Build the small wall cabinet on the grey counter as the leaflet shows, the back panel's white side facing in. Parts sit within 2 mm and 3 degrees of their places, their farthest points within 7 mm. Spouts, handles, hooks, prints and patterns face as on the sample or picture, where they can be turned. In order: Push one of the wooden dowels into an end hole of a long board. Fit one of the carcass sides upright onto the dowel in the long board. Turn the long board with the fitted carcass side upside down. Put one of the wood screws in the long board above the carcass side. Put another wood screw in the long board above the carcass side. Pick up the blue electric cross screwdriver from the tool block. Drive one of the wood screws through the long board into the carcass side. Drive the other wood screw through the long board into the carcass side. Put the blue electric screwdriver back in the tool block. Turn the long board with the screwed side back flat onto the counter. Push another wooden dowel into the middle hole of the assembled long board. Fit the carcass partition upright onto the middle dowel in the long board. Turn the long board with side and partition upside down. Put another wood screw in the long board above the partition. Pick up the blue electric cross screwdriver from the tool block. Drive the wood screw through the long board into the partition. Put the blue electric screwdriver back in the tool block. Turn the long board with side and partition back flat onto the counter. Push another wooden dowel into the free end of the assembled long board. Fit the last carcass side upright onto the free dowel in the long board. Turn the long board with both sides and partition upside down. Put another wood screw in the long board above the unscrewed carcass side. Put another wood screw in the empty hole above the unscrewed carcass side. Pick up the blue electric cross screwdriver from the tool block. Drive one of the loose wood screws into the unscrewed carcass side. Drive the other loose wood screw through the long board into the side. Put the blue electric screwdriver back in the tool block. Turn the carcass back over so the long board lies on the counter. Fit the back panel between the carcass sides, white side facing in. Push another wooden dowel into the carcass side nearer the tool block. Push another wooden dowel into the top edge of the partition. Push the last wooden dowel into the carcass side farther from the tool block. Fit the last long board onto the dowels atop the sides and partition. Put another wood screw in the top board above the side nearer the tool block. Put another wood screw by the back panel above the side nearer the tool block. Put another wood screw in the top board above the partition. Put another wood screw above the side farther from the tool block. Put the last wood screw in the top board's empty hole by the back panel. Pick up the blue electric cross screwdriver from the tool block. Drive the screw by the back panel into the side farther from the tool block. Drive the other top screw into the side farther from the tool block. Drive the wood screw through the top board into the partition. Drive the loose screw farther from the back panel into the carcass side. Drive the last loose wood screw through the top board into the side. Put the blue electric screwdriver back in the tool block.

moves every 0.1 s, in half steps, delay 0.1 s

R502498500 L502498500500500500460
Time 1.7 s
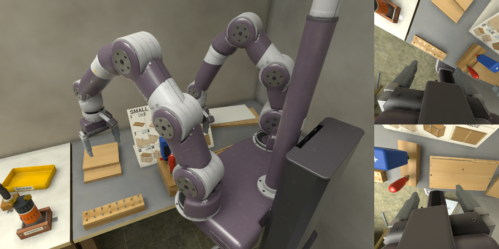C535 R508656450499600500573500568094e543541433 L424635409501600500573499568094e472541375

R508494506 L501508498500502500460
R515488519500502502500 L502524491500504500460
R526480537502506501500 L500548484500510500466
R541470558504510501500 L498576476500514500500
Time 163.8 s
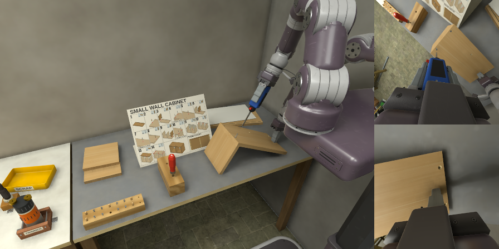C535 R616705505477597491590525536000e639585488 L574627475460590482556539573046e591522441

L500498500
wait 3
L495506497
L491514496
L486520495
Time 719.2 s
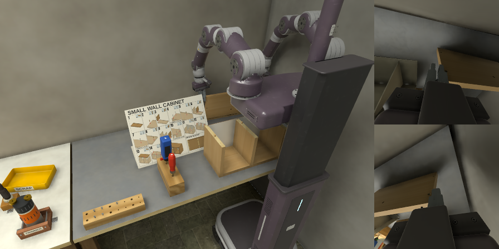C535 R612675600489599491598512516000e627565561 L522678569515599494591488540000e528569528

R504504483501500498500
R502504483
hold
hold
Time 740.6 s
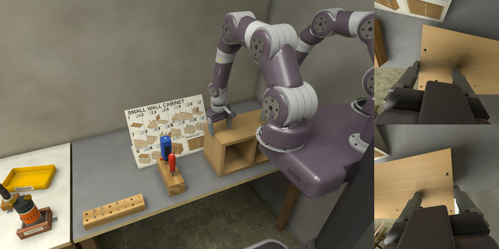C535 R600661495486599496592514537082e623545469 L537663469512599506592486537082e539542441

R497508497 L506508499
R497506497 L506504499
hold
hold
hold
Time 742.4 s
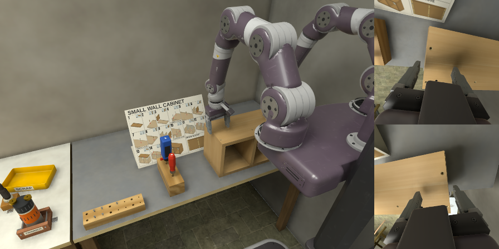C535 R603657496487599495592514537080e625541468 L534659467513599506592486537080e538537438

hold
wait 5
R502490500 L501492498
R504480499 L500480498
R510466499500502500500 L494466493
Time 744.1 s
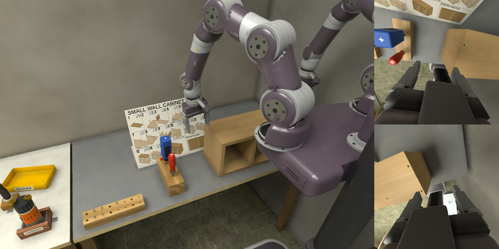C535 R632638497495600499598505521080e641524461 L507647452513599506592485537080e524529424

R549484500500508494500 L393528428499500504500
R525492500501504496500 L393530428500498506500
L395530426502496508500
L393530426502494510500
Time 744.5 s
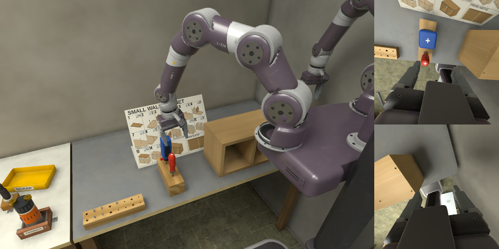C535 R641635498499600500599501517080e646521459 L483652438512599507592487538080e510535415

L395532427503496512500
L399538426503496512500
L405548425501494512500
L415560426501494510500
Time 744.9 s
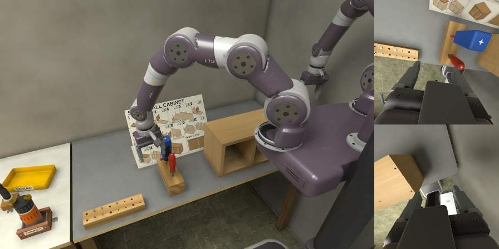C535 R641635498500600500599500517080e646521459 L461660422505599510591491541080e498545404

L426572426502496510500
L431580424503496512500
L438584425503496512500
L446578431502496510500
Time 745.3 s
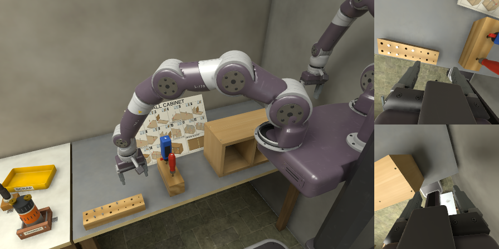C535 R641635498500600500599500517080e646521459 L444676407499599512590496543080e489563393

L452568440502494510500
R504500499 L464552455502496508500
L478534470501498506500
L490516486
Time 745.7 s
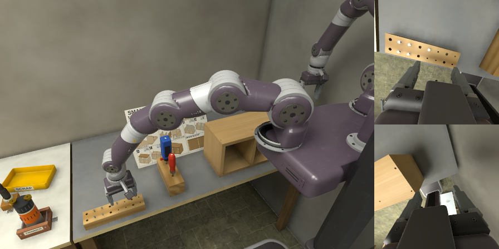C535 R641635498500600500599500517080e646521459 L434690395494599514589498546080e486581384

hold
hold
hold
hold
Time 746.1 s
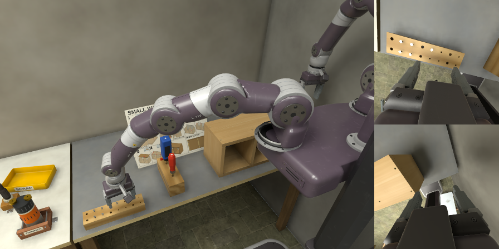C535 R641635498500600500599500517080e646521459 L433691395493599514589499546080e486585383

hold
R504500499
R506500499 L504496499
hold
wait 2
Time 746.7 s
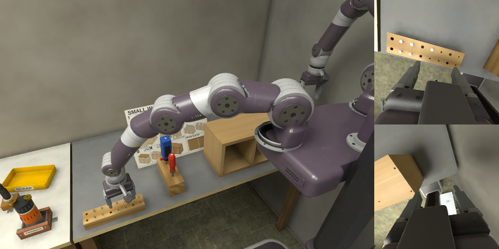C535 R641635498500600500599500517080e646521459 L433691395493599514589500546080e486584383

B499504499
B498514495
B495528490
R495496495 B493541485
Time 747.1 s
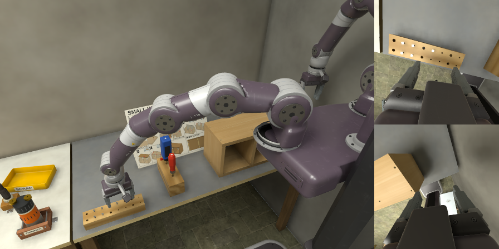C535 R640635496499600500599501516080e644521457 L431690395493599514589500545080e484584383

B492549482
B492552481
B491550482
B492544484
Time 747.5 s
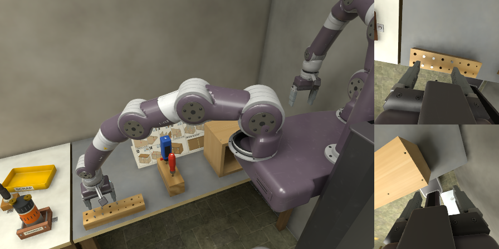C535 R626635482500600500599500510080e631521445 L412692393494599515591499540080e467585379

B495533488
B497519493
hold
hold
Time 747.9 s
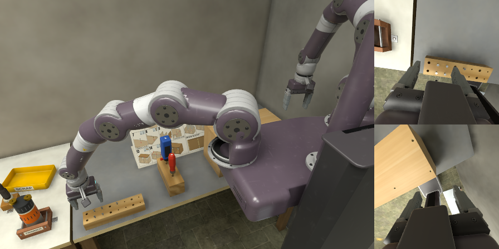C535 R618635476500600500600500507080e620521437 L402692393495599515593499538080e454584377

hold
hold
hold
hold
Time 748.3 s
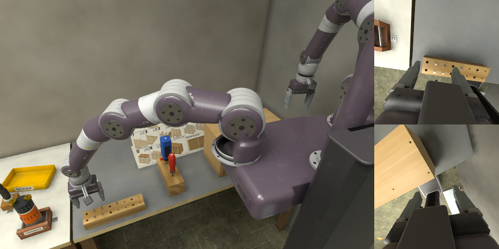C535 R620635476500600500600500507080e620521437 L403691393494599515593500538080e454584377

hold
hold
hold
L506496500500500500460
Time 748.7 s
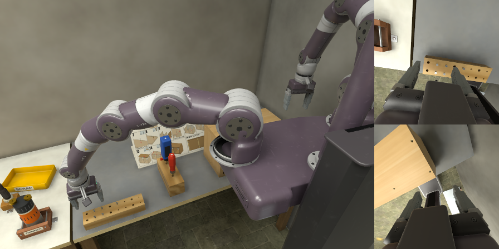C535 R619635476500600500600500507080e620521437 L402691393494599515593500538080e454584377

L504496501500500500460
L504496499500500500460
L504494499500500502479
hold
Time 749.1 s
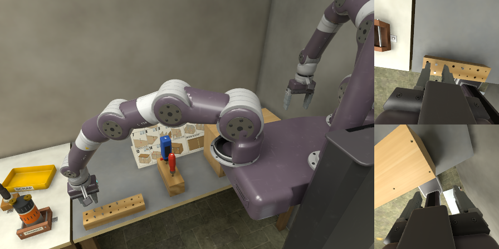C535 R619635476500600500600500507080e620521437 L403691393494599515593500538020e454584377

hold
L504498499
L504498499
hold
hold
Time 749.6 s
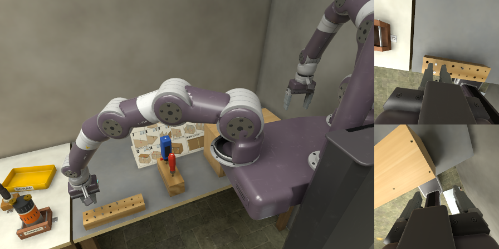C535 R619635476500600500600500507080e620521437 L403690393494599515593500538020e454583377

Re500504492 L504508499
L504520499
L504532499
L501538498498500500500
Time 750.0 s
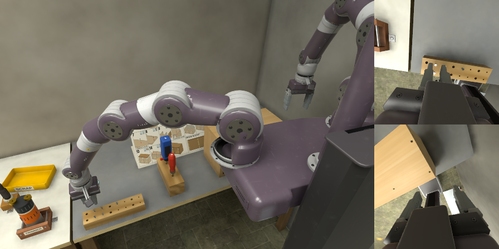C535 R619635476500600500600500507080e620522436 L404693393494599515593500538020e454585377

L503540497
L502530500
L504520499
L504512499
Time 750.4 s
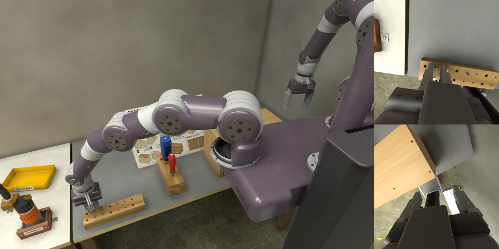C535 R619635476500600500600500507080e620522436 L404701393494599514593500538020e455595377

L501504498
hold
L502498500
hold
